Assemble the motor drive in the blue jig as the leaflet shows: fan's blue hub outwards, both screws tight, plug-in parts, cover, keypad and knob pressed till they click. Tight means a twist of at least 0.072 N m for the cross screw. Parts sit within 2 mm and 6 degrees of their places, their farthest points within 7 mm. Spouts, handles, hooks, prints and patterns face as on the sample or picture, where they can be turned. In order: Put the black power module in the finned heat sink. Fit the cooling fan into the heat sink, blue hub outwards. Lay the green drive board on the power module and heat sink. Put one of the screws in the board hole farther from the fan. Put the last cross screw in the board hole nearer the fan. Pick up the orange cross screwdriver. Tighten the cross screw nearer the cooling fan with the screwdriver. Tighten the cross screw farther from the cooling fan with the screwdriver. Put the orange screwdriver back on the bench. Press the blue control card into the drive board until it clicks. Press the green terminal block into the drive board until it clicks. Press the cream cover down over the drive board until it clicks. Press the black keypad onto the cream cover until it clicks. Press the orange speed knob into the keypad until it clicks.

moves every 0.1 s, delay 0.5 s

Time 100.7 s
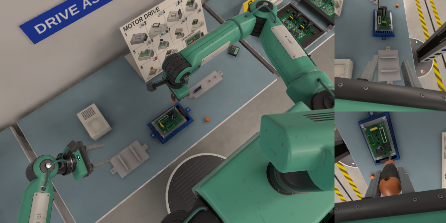C570 R509718345501600500465500594032e584671399 L446714288563569535547502412048e425662178

R502507502502556501500
R502507501502556500500
R502507501501552500500e500508498
R502507501501533500500e499505498
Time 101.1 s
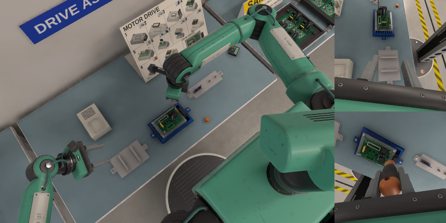C570 R509718345500600500544500590032e585675398 L446714288563569535547502412048e425662178

hold
hold
hold
R502503501501495499500
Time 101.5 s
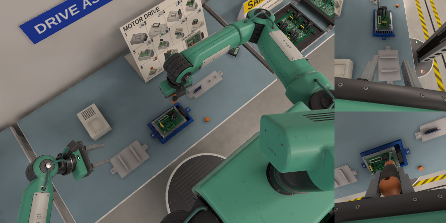C570 R509718345499600500595501531032e585679398 L446714288563569535547501412048e425662178

R502500501501486499500
R503499501502469499500
R502499500502453500500
R502499499500446500500
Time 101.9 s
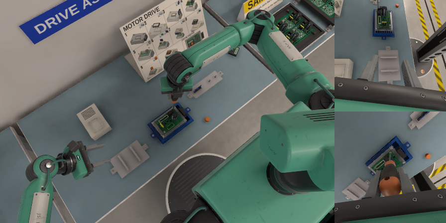C570 R509718346498600500599501513032e585679398 L446714288563569535547502412048e425662178

R502499499500445500500
R501499499500444500500
R501499500500444500500
R501499500500445500500
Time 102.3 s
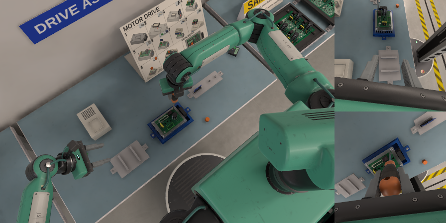C570 R509718346500600501589500545032e585676398 L446714288563569535547501412048e425662178

R502499500500445500500
R502499499500444500500
R502499499500444500500
R501499500501444499500
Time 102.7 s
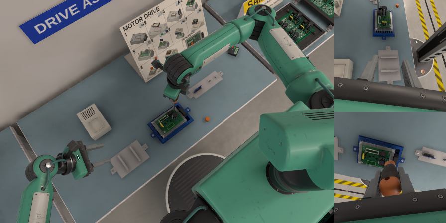C570 R509718346499600501527499596032e585673399 L446714288563569535547501412048e425662178

R501500500501444499500
R502500500500444500500e500491501
R502499500500445500500
R502499500500445500500
